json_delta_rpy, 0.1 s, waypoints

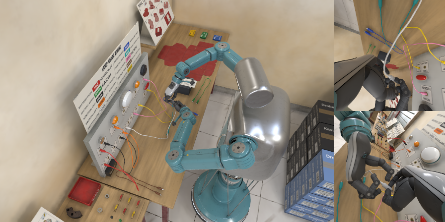R 493 -154 202, 1 0 -100, 50 87 0, 0, tips 18 36 106, 19 56 107, 7 45 63. L 481 -153 214, 86 -50 12, 28 65 70, 13, tips 17 -27 107, 17 -67 108, 6 -43 74. Base. Camera 190 825 1329, 20 -61 -77, -95 -32 0

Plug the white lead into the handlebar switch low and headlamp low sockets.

{"right": {"position": {"x": 0.4, "y": 0.0, "z": 0.4}, "thumb": {"thumb_x": 1.3, "thumb_y": 12.2, "thumb_z": -5.2}, "index": {"index_x": 3.0, "index_y": -13.9, "index_z": -10.0}, "middle": {"middle_x": 0.0, "middle_y": 0.1, "middle_z": 0.0}}, "left": {"position": {"x": 4.4, "y": -2.7, "z": -0.7}, "rotation": {"roll": 0.0, "pitch": 0.1, "yaw": 0.0}, "thumb": {"thumb_x": 0.0, "thumb_y": -0.1, "thumb_z": 0.0}, "index": {"index_x": 0.0, "index_y": 0.4, "index_z": 0.8}, "middle": {"middle_x": 0.0, "middle_y": -0.2, "middle_z": -0.2}}, "base": {"forward": 0.1, "left": -0.5, "turn_left": 0.0}}
